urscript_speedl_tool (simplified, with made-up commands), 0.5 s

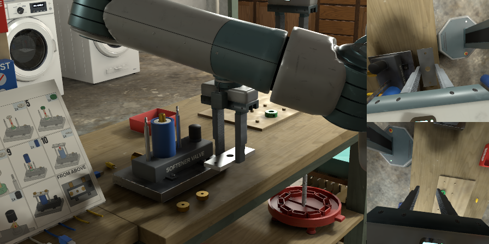R 288 299 1416, 0 100 0, -73 0 68, 56. L 88 462 1101, 0 100 0, 73 0 -68, 48. Base. Camera 538, -1 32 95, 100 4 0

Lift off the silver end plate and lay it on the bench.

right: speedl(in_tool([0.000, 0.000, 0.000, 0.00, 0.00, 0.00]), a=5)
right: rq_move(143)
left: speedl(in_tool([-0.001, 0.001, 0.074, 0.00, 0.00, 0.00]), a=5)
left: rq_move(180)
set_base([0.000, 0.000, 0.000])
